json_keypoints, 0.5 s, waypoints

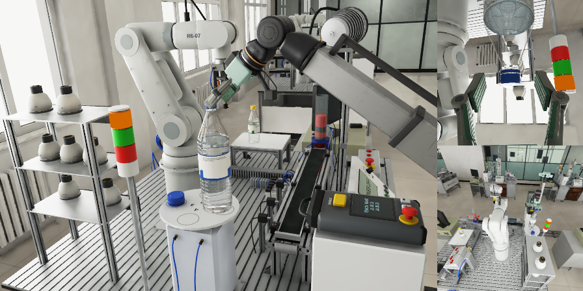R 921 -148 648, 69 -12 -71, 17 99 0, 65. Base. Camera 579 697 839, 36 -87 -33, -93 -36 -6
{"arm": {"points": [838.1, -133.6, 732.8, 914.1, -190.1, 647.6, 928.6, -106.4, 647.5]}, "base": [0.0, 0.0, 0.000]}

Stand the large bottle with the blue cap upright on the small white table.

{"arm": {"points": [859.0, -137.7, 706.7, 935.0, -193.8, 621.4, 949.2, -110.1, 621.3]}}
